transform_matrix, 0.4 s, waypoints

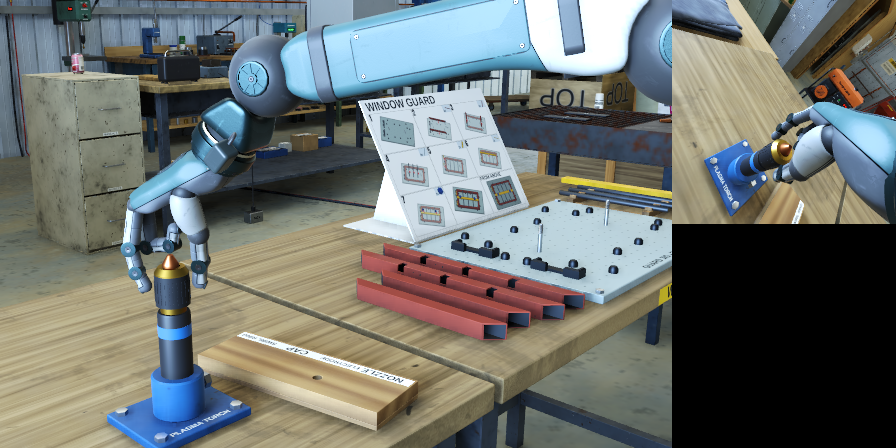R 693 216 163, 0 0 -100, 95 31 0, 20, tips 1 21 125, 30 68 126, 6 44 70. Camera 80 703 420, 61 -75 -25, -78 -63 0
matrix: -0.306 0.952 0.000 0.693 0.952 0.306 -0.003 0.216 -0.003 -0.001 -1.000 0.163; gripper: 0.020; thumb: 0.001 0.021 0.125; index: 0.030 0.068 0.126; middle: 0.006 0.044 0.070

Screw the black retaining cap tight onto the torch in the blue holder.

matrix: -0.305 0.952 0.000 0.693 0.952 0.305 -0.004 0.216 -0.004 -0.001 -1.000 0.163; gripper: 0.000; thumb: 0.007 0.040 0.123; index: 0.025 0.049 0.122; middle: 0.006 0.044 0.069
